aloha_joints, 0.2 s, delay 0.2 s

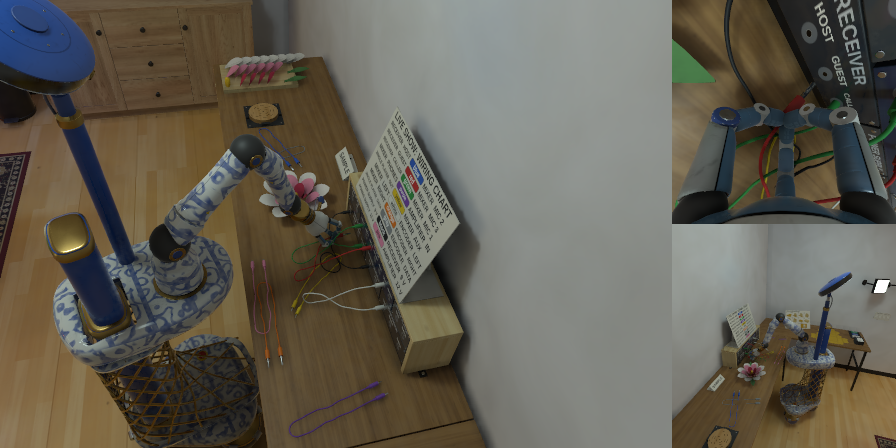R joints -4 45 4 116 46 -25 36, 613 -5 48, 60 -20 -77, 8 -95 31, 0, tips 0 -7 133, 6 4 130, -7 7 134. Torso joints 581. Base. Camera -65 -997 1430, 38 56 -74, 86 -52 5
[-0.061, 0.780, 0.062, 2.025, 0.796, -0.434, 0.623, 0.00, 0.000, -0.007, 0.133, 0.006, 0.004, 0.130, -0.007, 0.007, 0.134, 0.581, 0.000, 0.000, 0.000]

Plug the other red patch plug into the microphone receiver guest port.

[-0.051, 0.793, 0.068, 2.015, 0.781, -0.440, 0.630, 0.00, 0.000, 0.002, 0.127, 0.001, 0.000, 0.126, 0.004, -0.003, 0.125, 0.581, 0.000, 0.000, 0.000]
